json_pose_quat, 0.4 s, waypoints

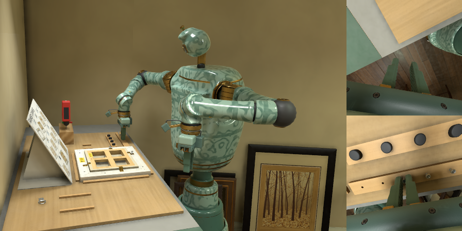R 286 -375 918, 0 -1 -100, -17 -99 1, 8. L 365 398 1044, 0 0 -100, -77 -63 0, 24. Base. Camera 944 1240 1450, -50 -83 -22, -86 51 5
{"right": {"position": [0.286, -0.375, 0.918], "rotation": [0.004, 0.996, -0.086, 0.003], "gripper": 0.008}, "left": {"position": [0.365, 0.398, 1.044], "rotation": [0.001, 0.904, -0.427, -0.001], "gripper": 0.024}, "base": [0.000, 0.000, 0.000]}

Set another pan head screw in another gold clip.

{"right": {"position": [0.288, -0.374, 0.932], "gripper": 0.000}}
